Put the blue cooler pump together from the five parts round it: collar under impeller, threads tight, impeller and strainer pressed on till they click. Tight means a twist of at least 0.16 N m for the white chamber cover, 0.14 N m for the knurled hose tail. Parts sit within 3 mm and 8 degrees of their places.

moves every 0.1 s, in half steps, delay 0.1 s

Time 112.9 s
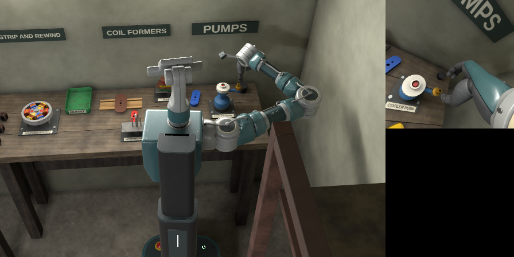C547 R561840659500600500517500598054t515512624i524582625m507582625r490540566l479539560e608800573

R523538573500552500500
R519562561500552498500
R515576552500552498500
R511586539502548498500e458524551
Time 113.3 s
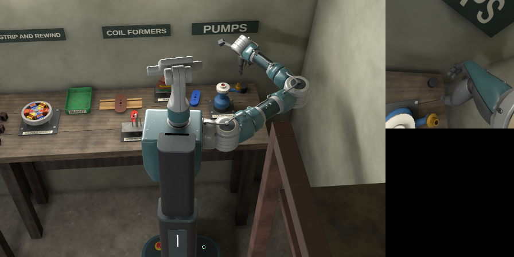C547 R566849674500600499552501585056t515511624i524582625m507582625r490540566l479539560e599803586

R507590528502542498500
R505580515502528498500
R501566506500514498500
R500540500
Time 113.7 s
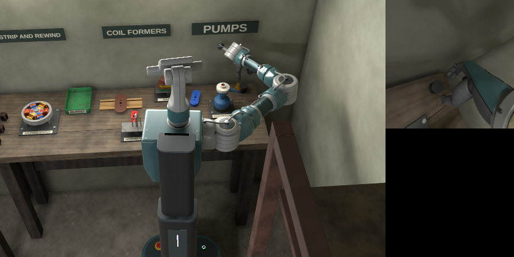C547 R567865680500600500572500570056t515511624i524582625m507582625r490540566l479539560e594808592

R498516498
hold
hold
hold
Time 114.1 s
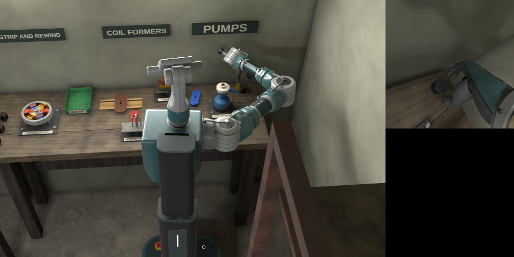C547 R568871680501600500573500569056t515511624i524582625m507582625r490540566l479539560e593810593

R498500498
R498514500
R497528504
R495538503
R496538501
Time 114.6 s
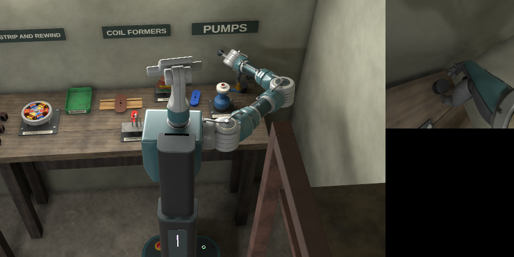C547 R567876681500600500573500569056t515511624i524582625m507582625r490540566l479539560e592812593

R498532498
R498522498
R498510498
hold
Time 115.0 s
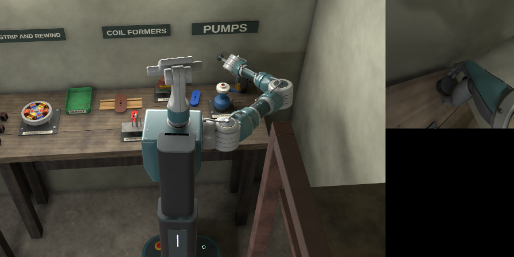C547 R567881681501600500573500569056t515511624i524582625m507582625r490540566l479539560e591815594

hold
Rt500504500i500497500m500497500
Rt500507500i500495500m500495500
Ri500495500
Ri500495500m500495500
Rt500504500i500495500m500495500
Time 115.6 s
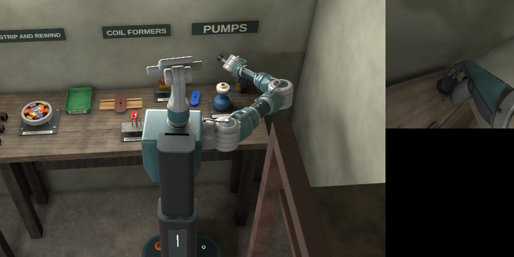C547 R567881681501600500573500569045t515517624i524577625m507578625r490540566l479539560e591815594

Ri500495500m500495500
Rt500499500i500501500m500495500
Rt500504500i500498500m500498500
Rt501515497i499493499m500494498r500500498l500500498
Rt502527493i499487497m499490496r500500497
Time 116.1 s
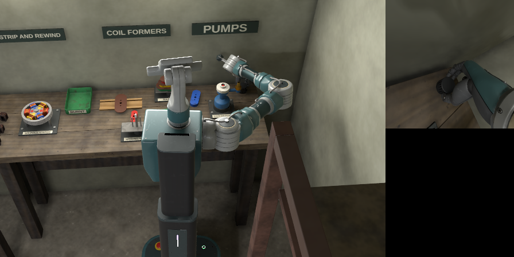C547 R567881681501600500573500569040t515519624i524574625m507573626r490540565l479539559e591815594

Rt503529492i499486497m499487495l501500497
Rt502524494m499488496r500500497
Rt502524494r500500497l501501497
Rt502525494
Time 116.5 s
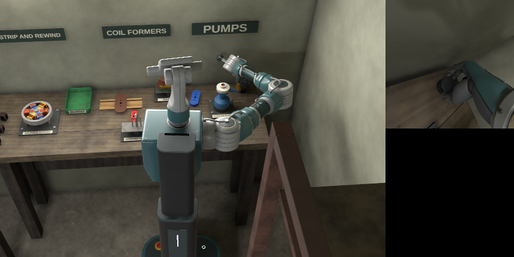C547 R567881681501600500573500569038t515520624i524574625m506572625r490540562l479539556e591815594

Rm500488496r500500497l500500498
R498496498t503526493i498486497l500500498
R496480497t503527493m500487496r500501497l500500498e500486502
R495460495t503527492i498485497l500501498
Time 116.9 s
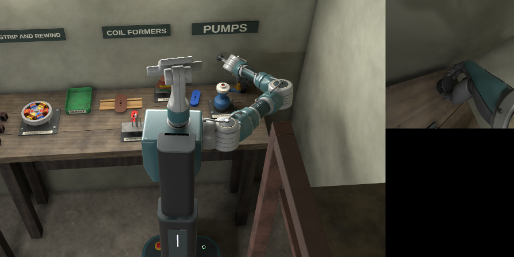C547 R567881681501600500573500569038t515520624i524574625m506572625r490540559l479540554e591815594

R490436488500498500500t503528492
R486420479500494500500r500501499l500501499
R476406467500490500500
R466406455500486500500
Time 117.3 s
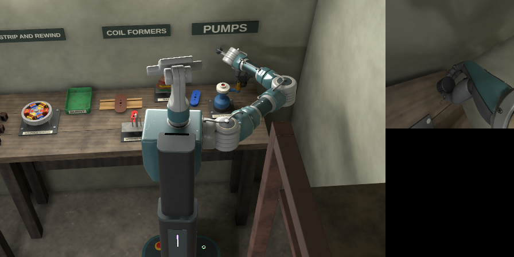C547 R565867678500600500571500571037t515520624i524574625m506572625r490541557l479541552e593810592

R457410447500484500500r499501499l500501499e520462477
R452420440498484500500e516462481
R448428431498484500500e516466479
R445438427498484500500
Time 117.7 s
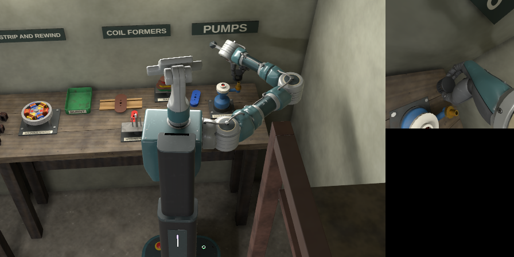C547 R555847665501600500561500579037t515520624i524574625m506572625r490542556l478542551e599800586

R445450427500486500500
R447468433498490500500
R459490448498494500500
R470506464
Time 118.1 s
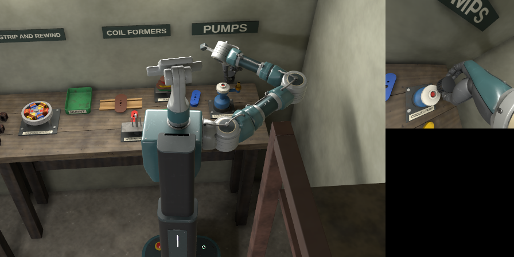C547 R545840652501600500555499584037t515520624i524574625m506572625r490542556l478542551e600797584

R485510481
hold
hold
hold
R488506500
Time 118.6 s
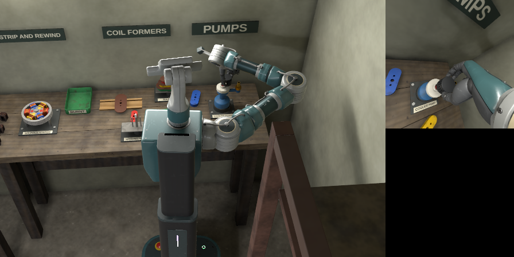C547 R544841650501600500555500584037t515520624i524574625m506572625r490542556l478542551e600798585

R477512502
R479514502
R490514500
R496514497
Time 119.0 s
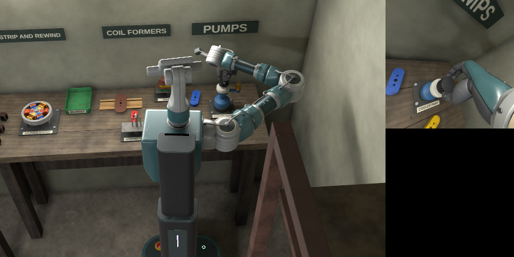C547 R540844650501600500555500584037t515520624i524574625m506572625r490542556l478542551e598799587

R499512496
R498506498
hold
hold
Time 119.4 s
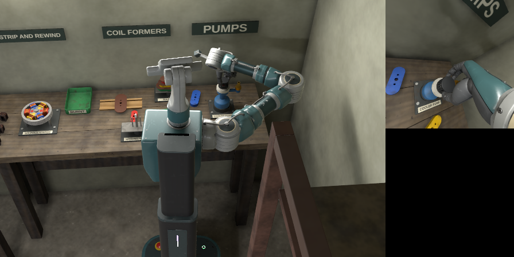C547 R540846650501600500555500584037t515520624i524574625m506572625r490542556l478542551e598800587

hold
R498510498t504541484i497478493m500481493r500501500
R498520498t506548479i497473492m500477491
R498528498t506549477i496472491m500475490
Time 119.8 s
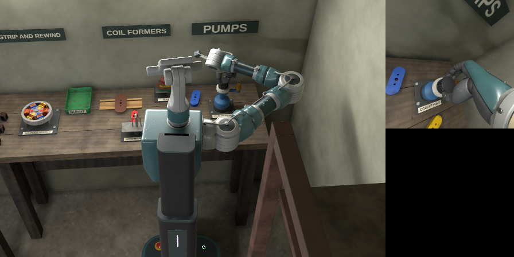C547 R540847650501600500555499584037t514521624i524573625m506572625r490543556l478542551e598801587

R498536498e500508500
R498548500t507549477i496473492
R498554500
R498554498
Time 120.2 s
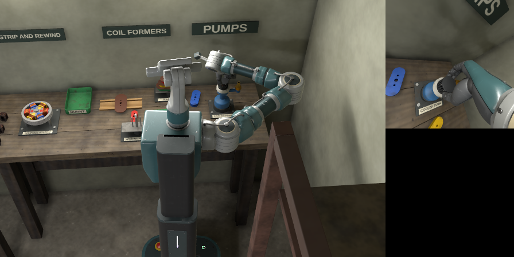C547 R540848650501600503555497583037t514520624i523572625m507571624r490543556l478542551e598801587

hold
hold
R498536498
R498520498
R498504498
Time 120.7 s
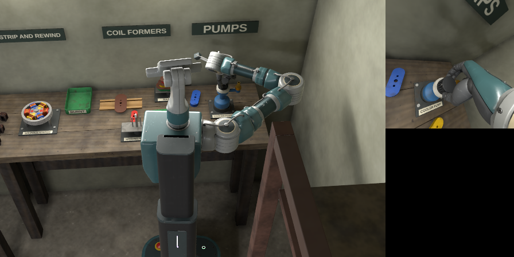C547 R541848650501600502555498583037t513520624i524572625m507571624r490543556l478542551e598801587

R496494497
R496492497
hold
hold
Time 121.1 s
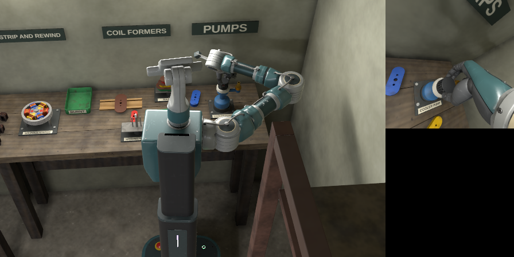C547 R541848650501600500555499583037t514519624i524571625m508570624r490543556l478542551e598800587

R494496497t503529492i499487497m499488496
R494498497500498502500t500499500i500499500m500499500
R496500497500496502500t500499500i500501500m500501500
Rt500499500i499501500m500501500
R496500497498496500500t500499500i499502500m500502500
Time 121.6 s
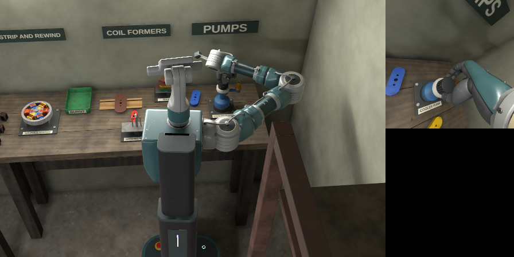C547 R541848650501600501554499584041t514516625i524573625m507572625r490543556l478542551e598800586

R496500497t500498500i499502500m500502500
Rt501493499i500508500m500509500r500499502l501498502
R496498497i500511500m500513500r500498506l500499503
R497484495t501497500i500508500m499510500r500499505l501498506
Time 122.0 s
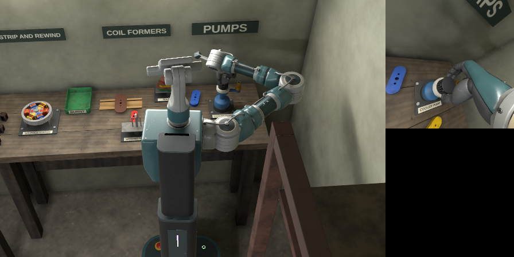C547 R540848650501600500553500585051t514512624i524578626m507578625r490542557l478541552e598800587

R498466491502498500500i500503500m499504500r500499503l500500504
R499448486507490497500t500499501i500501500m499501501r500500502l500499502
R499436475513482494500m500499500r500500502l500500502e520474471
R496432467521472494500r500500502
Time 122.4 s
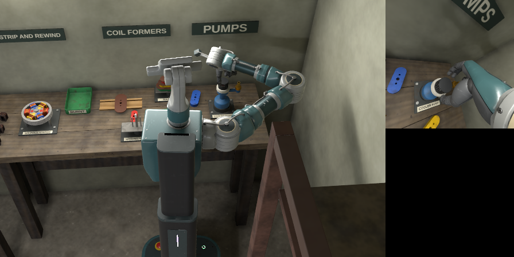C547 R540841649501600502550498586059t515510624i524584626m506585625r490541562l478540556e599798585

R496434458527466495500r500500502
R496440457525468497500r500500502l500500501
R496448457521474498500
R494460464513482498500
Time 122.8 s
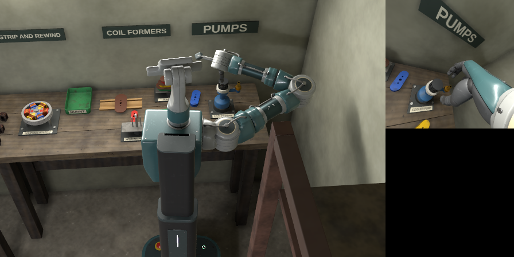C547 R540826641502598521528479594060t514509625i524585626m507584625r490541565l478540558e608795572

R495474471506492499500r500499501l501500501
R497486483
R498496491500500500500l501499501
R498498498
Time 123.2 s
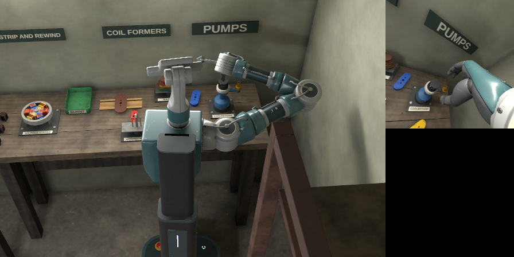C547 R540822636502597526523474594060t514509625i524585626m507584625r490540566l479540559e609795569

hold
hold
hold
hold
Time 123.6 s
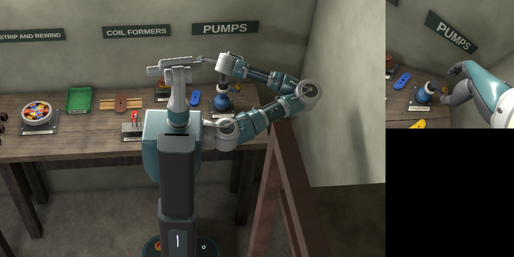C547 R540821636502597526523474594060t514509625i524585626m507584625r490540566l479539560e609795569

hold
hold
hold
hold
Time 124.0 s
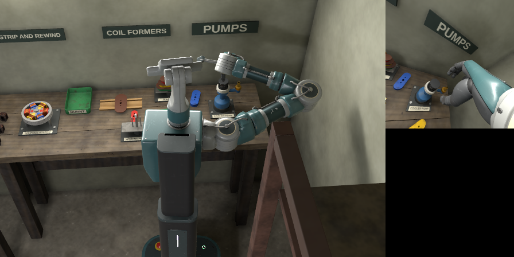C547 R540821636502597526523475594060t514509625i524585626m507584625r490540566l479539560e609795569

done
